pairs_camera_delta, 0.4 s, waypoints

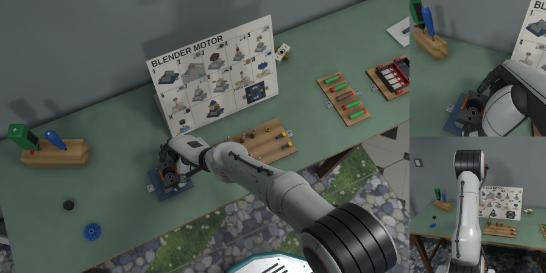R -109 110 1099, -38 58 72, -44 -80 41, 55, tips 21 14 177, 21 119 178, 9 62 105, -14 57 92, -30 56 84. Base. Camera 1928, 0 -40 -92

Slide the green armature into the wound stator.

position x=+18 y=-25 z=-38 rotation rx=+0.0 ry=-0.2 rz=-0.4 grip=-1 thumb thumb_x=+0 thumb_y=+0 thumb_z=+0 index index_x=+0 index_y=+0 index_z=+0 middle middle_x=+0 middle_y=+0 middle_z=+0 ring ring_x=+0 ring_y=+0 ring_z=+1 little little_x=+0 little_y=-1 little_z=+0 | base forward=+0 left=+0 turn_left=+0.0
